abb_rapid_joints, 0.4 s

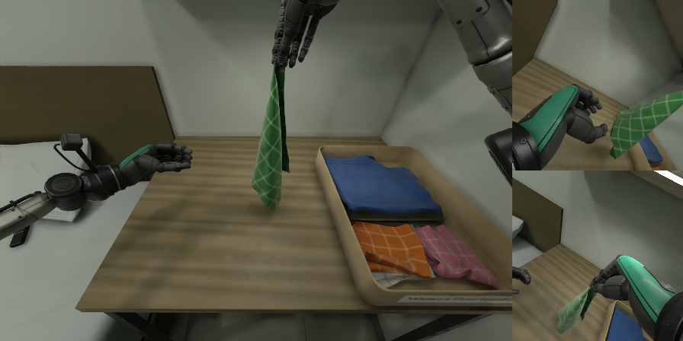R joints 98 26 -48 87 64 -92 46, 583 -45 1200, 4 27 -96, 98 16 8, 0, tips 12 46 125, 22 49 125, 2 50 127, -12 47 122, -27 49 109. L joints 28 70 -32 112 128 -13 23, 542 172 988, 16 -96 -21, -99 -17 1, 31, tips 15 -24 124, 21 -70 125, 4 -70 125, -13 -70 122, -27 -72 109. Torso joints 225. Base. Head 0 32. Camera 154 0 1284, 76 0 -65, 0 -100 0
T_ROB_R: MoveAbsJ [98.0,25.7,-48.2,86.8,64.5,-92.0,45.9], vmax, fine, tool0;
T_ROB_R: g_MoveTo 0.0;
T_ROB_R: Set_thumb [12.4,45.8,124.5];
T_ROB_R: Set_index [21.6,49.5,125.4];
T_ROB_R: Set_middle [1.9,50.1,127.0];
T_ROB_R: Set_ring [-12.3,46.9,121.6];
T_ROB_R: Set_little [-27.5,49.1,109.4];
T_ROB_L: MoveAbsJ [27.6,70.4,-31.6,112.1,127.7,-13.3,22.6], vmax, fine, tool0;
T_ROB_L: g_MoveTo 30.8;
T_ROB_L: Set_thumb [15.0,-24.1,124.0];
T_ROB_L: Set_index [21.0,-70.0,125.3];
T_ROB_L: Set_middle [3.7,-69.9,125.2];
T_ROB_L: Set_ring [-13.0,-70.2,122.0];
T_ROB_L: Set_little [-27.4,-72.4,109.3];
Set_torso [224.9];
Set_base [0.0,0.0,0.0];
Set_head [0.0,32.0];

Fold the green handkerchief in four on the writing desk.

T_ROB_R: Set_thumb [20.2,84.3,103.3];
T_ROB_R: Set_index [18.4,26.8,114.1];
T_ROB_R: Set_middle [5.7,36.1,118.7];
T_ROB_R: Set_ring [-12.3,47.4,121.6];
T_ROB_R: Set_little [-27.5,49.4,109.4];
T_ROB_L: MoveAbsJ [27.5,70.3,-31.4,112.0,127.8,-13.5,22.4], vmax, fine, tool0;
T_ROB_L: g_MoveTo 30.7;
T_ROB_L: Set_thumb [15.2,-24.3,124.0];
T_ROB_L: Set_index [21.0,-69.6,125.2];
T_ROB_L: Set_middle [3.8,-69.4,125.4];
T_ROB_L: Set_ring [-13.0,-70.3,121.9];
T_ROB_L: Set_little [-27.5,-72.7,109.3];
